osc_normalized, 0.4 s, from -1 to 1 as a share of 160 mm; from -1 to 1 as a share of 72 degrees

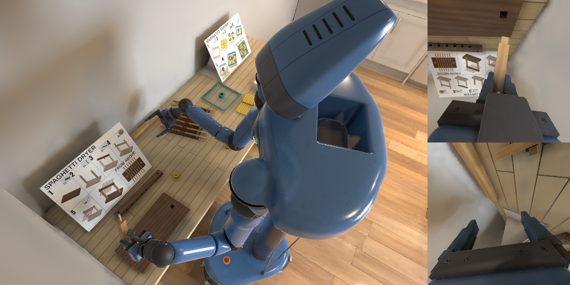R 633 -247 103, 72 39 -57, -70 38 -61, 94. L 485 351 177, 78 -18 -60, 34 92 18, 23. Base. Camera 125 571 1234, 12 -58 -81, -97 -25 4

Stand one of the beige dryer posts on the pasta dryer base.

[0.000, 0.000, 0.000, 0.000, 0.000, 0.000, -1.00, -0.061, 0.109, -0.173, -0.132, 0.015, 0.028, 0.99, 0.000, 0.000, 0.000]
